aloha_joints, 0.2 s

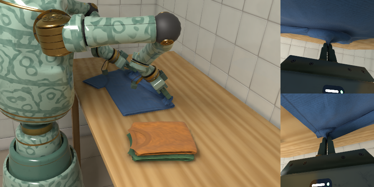R joints 110 20 -134 113 -163 73 -77, 531 -119 44, 63 -3 -78, 7 100 1, 5. L joints 81 40 -114 128 34 -106 142, 480 154 54, 83 2 -56, -2 100 1, 4. Torso joints 287. Base. Camera -13 -1089 632, 35 81 -47, 93 -36 7
[1.413, 0.692, -1.993, 2.242, 0.587, -1.849, 2.475, 0.04, 1.912, 0.345, -2.342, 1.970, -2.844, 1.275, -1.349, 0.04, 0.287, 0.000, 0.000, 0.000]

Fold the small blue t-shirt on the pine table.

[1.401, 0.687, -2.002, 2.227, 0.522, -1.868, 2.497, 0.05, 1.947, 0.297, -2.388, 1.963, -2.854, 1.281, -1.279, 0.06, 0.285, 0.000, 0.000, 0.000]
